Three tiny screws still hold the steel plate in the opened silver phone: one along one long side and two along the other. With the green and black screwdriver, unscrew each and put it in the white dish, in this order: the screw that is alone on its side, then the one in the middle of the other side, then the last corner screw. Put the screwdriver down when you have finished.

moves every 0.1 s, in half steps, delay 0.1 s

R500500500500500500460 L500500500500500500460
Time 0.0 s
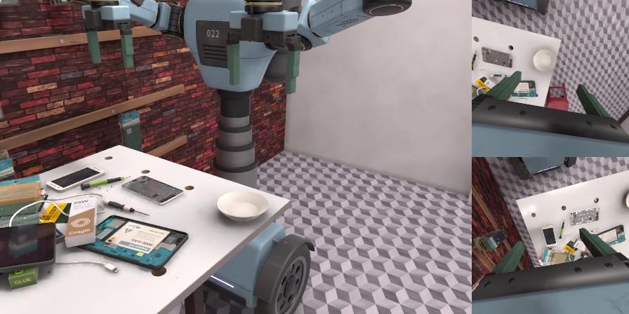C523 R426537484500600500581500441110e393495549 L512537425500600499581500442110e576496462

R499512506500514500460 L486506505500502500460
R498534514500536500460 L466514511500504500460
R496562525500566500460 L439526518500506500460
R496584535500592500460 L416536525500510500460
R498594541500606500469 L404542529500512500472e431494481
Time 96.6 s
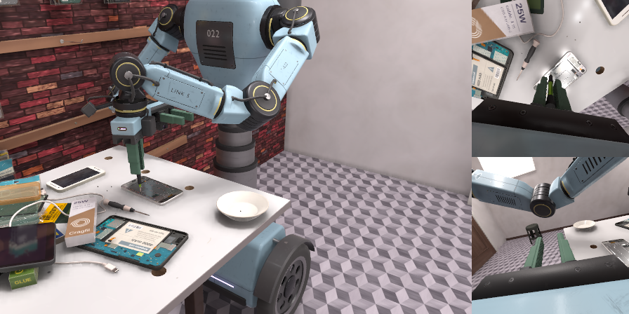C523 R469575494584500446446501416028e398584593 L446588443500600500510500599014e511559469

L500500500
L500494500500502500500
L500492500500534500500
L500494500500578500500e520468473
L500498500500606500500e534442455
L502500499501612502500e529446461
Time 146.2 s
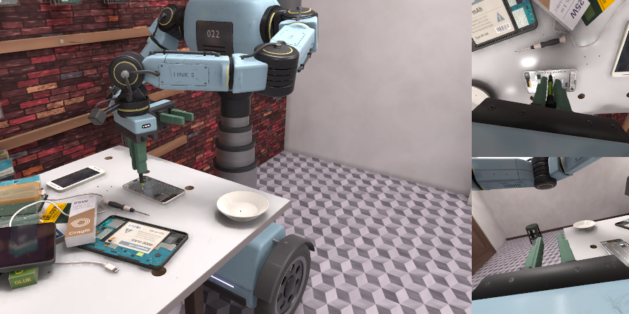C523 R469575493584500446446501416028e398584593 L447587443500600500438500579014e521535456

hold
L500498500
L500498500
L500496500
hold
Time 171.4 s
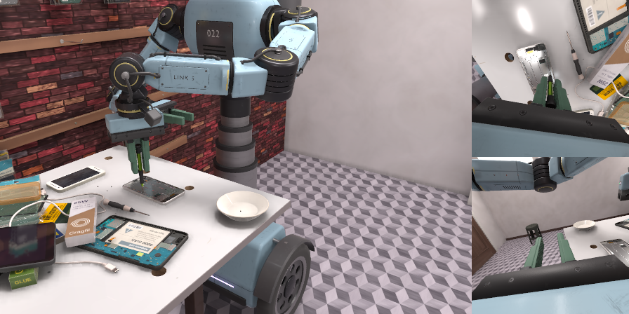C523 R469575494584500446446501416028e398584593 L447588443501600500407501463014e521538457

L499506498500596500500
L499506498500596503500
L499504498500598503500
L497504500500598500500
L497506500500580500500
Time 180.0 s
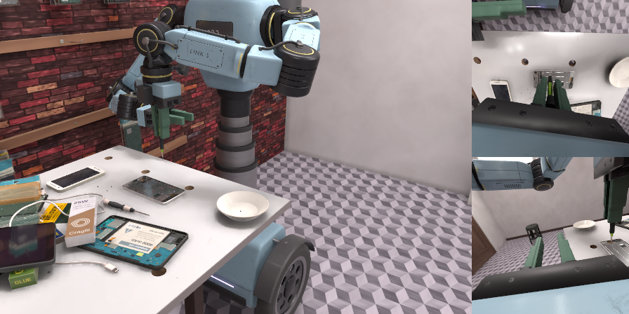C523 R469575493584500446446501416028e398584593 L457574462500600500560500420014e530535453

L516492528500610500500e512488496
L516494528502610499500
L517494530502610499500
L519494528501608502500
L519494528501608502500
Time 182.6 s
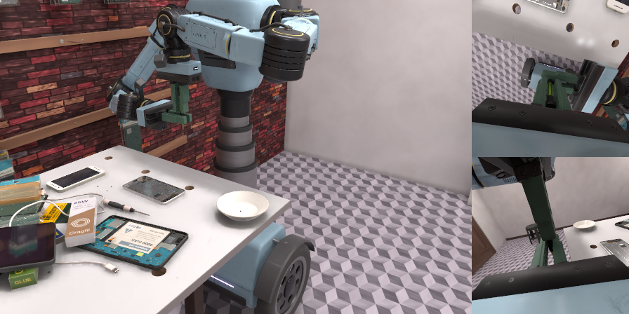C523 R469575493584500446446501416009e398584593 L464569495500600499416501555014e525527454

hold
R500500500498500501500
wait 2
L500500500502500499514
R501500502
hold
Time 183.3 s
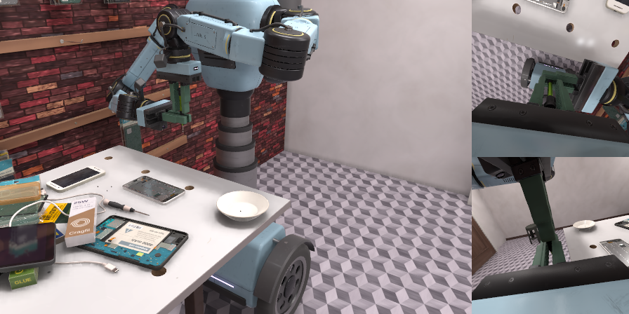C523 R469575493584500446446500416008e398584593 L464569495500600499416501555027e525527454

hold
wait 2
R500500500503500498500
R500500500520500487500 L500494500
R500500500543500473500 L500490500
R500500500563500458500 L504488505
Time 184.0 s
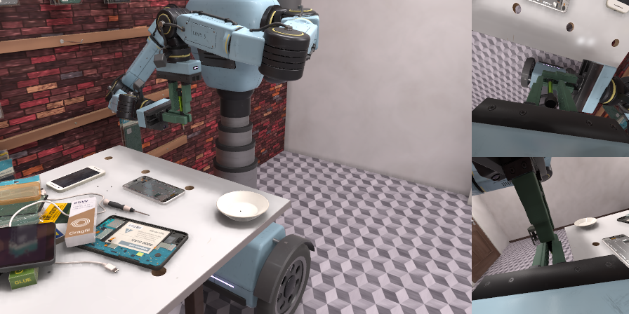C523 R469575494584500446446512416008e398584593 L464569495500600500416501555028e525527454

R499500498581500448500 L508488514
R500500500588500444500 L514490522
R500500500588500444500 L519494528
R500500500584500445500 L522498533
R500500500579498449500 L521504535
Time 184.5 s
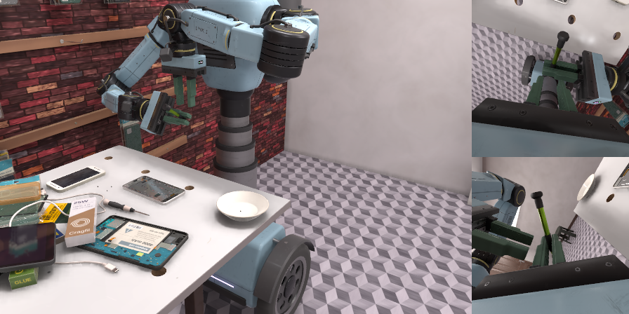C523 R469575493584500446472585456008e392578591 L467566500500600499416501555028e525526454

R500500500568498457500 L515514526
R500500500552500466500 L508518514
R500500500528500481500 L504514505
hold
hold
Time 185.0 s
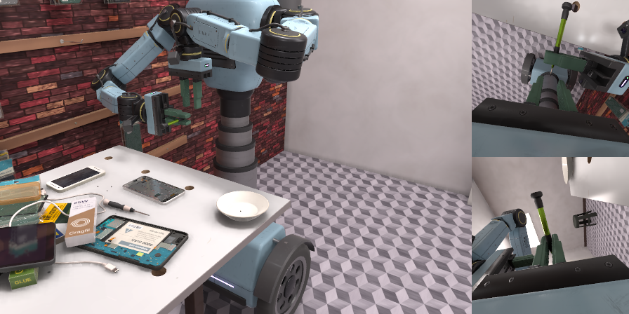C523 R469575493584500446501600500008e388574589 L470569505500600499416501555028e524527454

hold
L499508498500500500486
L498520494
L498524494
L499524498
L498518501
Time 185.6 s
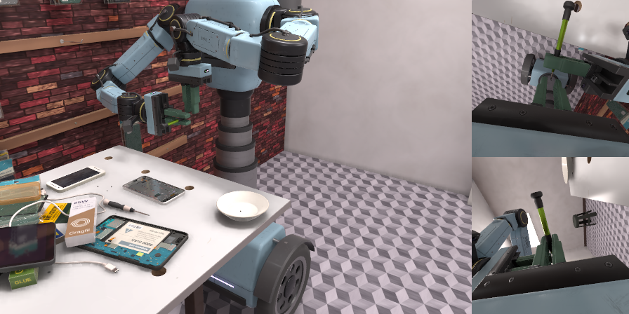C523 R469575493584500446500600500008e388573589 L470573504500600499416501555014e524530454

L500510500
hold
hold
hold
L500500500500500500497
L500500500500500500496
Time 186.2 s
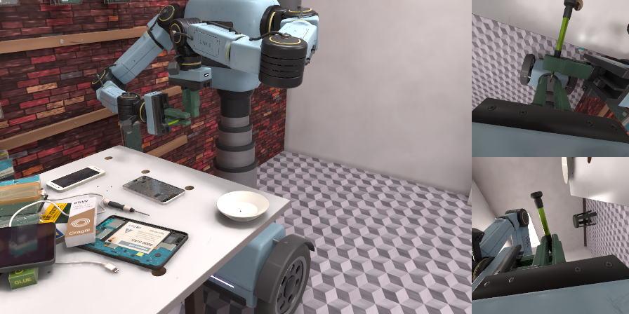C523 R469575493584500446500600500008e388574589 L470575504500600499416501555014e525531454

hold
L500500500500500500497
hold
L500500500500500500497
hold
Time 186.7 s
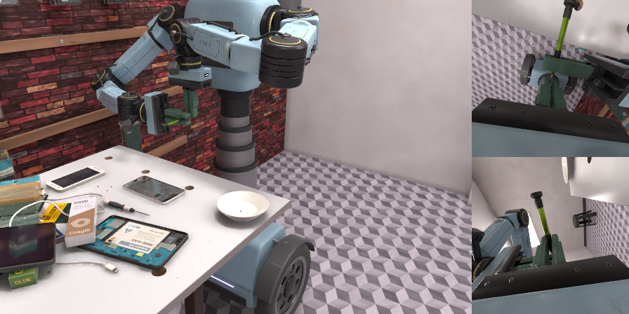C523 R469575493584500446500600500008e388574589 L470575504500600499416501555002e525531454

hold
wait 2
L502500503500500500508
L503500508
L506500511
L507500512501500502508
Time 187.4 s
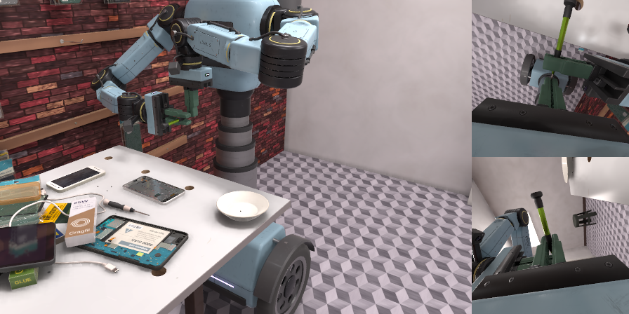C523 R469575494585500447501600500008e388574589 L470575504500600499416501554002e525531454

L511496512
L514488509502500499500
L518472497
L524462482
L533466461
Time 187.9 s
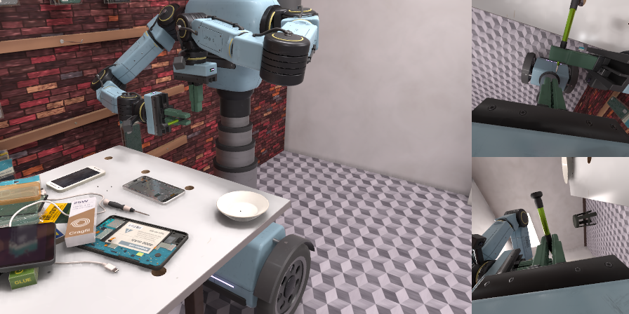C523 R469575493584500446500600500008e388574589 L474571505500600499416500554002e526530454

L538480440
L536500418
L535516407
L535524399
L534526395
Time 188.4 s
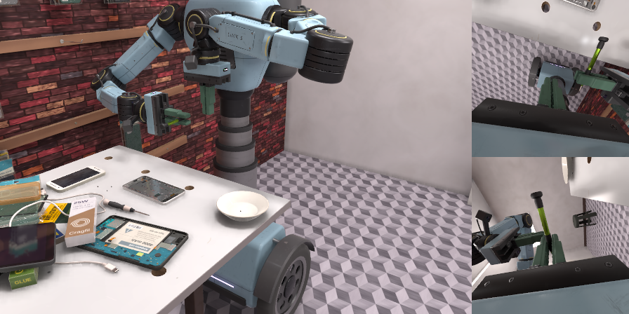C523 R469575493584500446500600500008e388573589 L483570486500600500416500554002e546528451

L533528396e577500510
R500500500497500502500 L534528398
R500500500480500513500 L534526398
R500500500457500527500 L534526398498500501500
R500500500435502540500 L533526396
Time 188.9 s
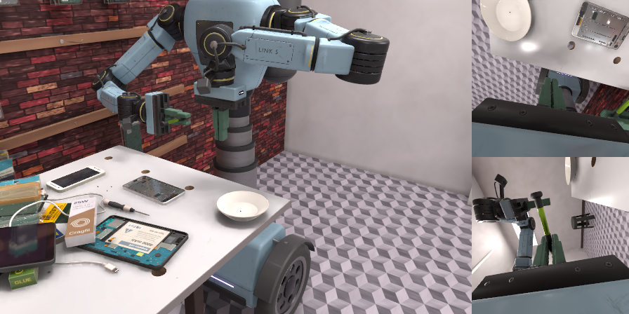C523 R469575494584500446494599490008e388574589 L492577458500600500416500554002e565529454

R500500500421502551500 L533526396
R500500500413500557500 L533526396
R499500498412500556500 L532528399
R499500498413500554500e523524508 L529532411
R500500500418502551500 L523536431
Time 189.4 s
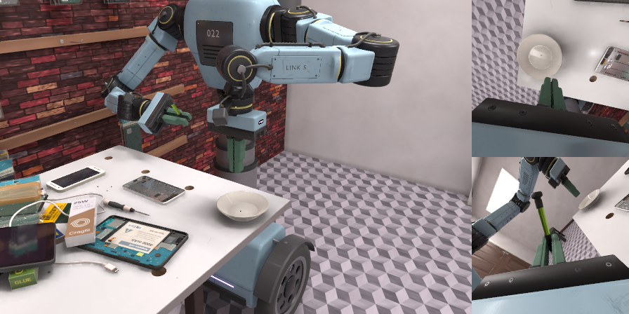C523 R469575493584500446454553428008e394581592 L501584430500600501416500554002e572531456

R500498500434502542500 L511544462
R501500502449500533500 L502548486
R500500500472500519500 L499530498
L498512501
hold
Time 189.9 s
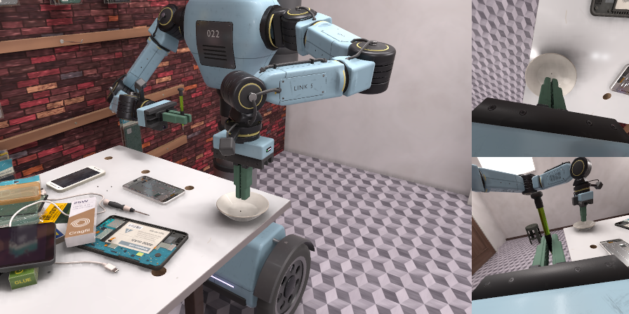C523 R469575493584500446446500416008e399585593 L503594423500600500416500554002e571534456

hold
L502508506
L504518509
L505526506
L501530502
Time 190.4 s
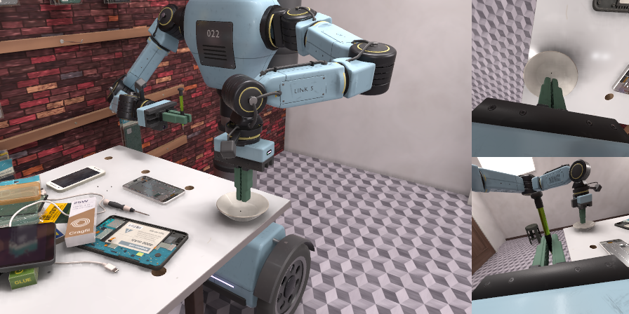C523 R469575493584500446446500416008e399585593 L504596424500600500416500554002e571535456

L500524500
L500516500e496498498
L500508500
L500504500
hold
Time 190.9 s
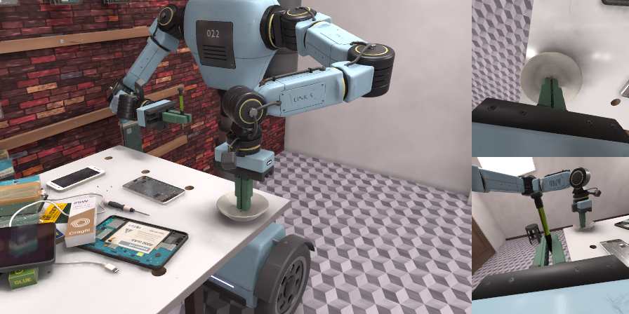C523 R469575493584500446446500416008e399585593 L504601424500600500416500554002e571536456

hold
hold
L500500500500500500510
hold
hold
hold
